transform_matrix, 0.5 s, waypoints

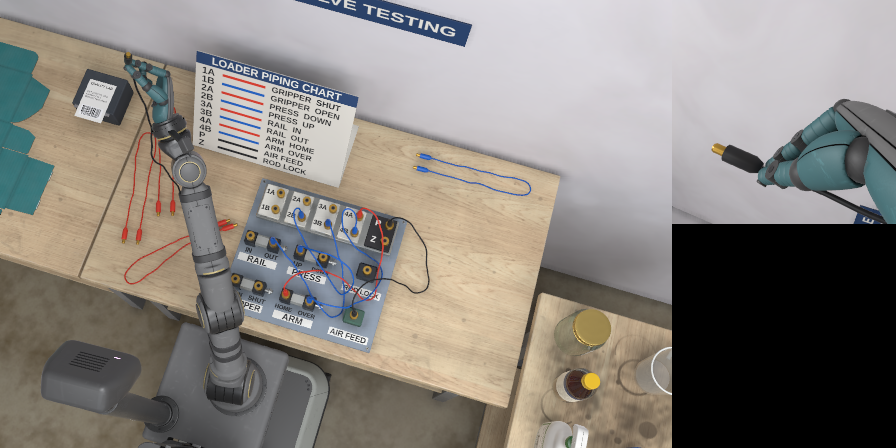R 495 265 727, 0 70 72, 100 0 0, 0, tips 16 36 106, 15 48 107, 5 38 53. Base. Camera -38 -256 1957, 28 7 -96, 29 -96 2
matrix: -0.001 1.000 -0.002 0.495 -0.715 0.001 0.699 0.265 0.699 0.002 0.715 0.727; gripper: 0.000; thumb: 0.016 0.036 0.106; index: 0.015 0.048 0.107; middle: 0.005 0.038 0.053
base: 0.000 0.000 0.000

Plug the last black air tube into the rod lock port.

thumb: 0.014 0.050 0.101; index: 0.016 0.032 0.101; middle: 0.005 0.037 0.053
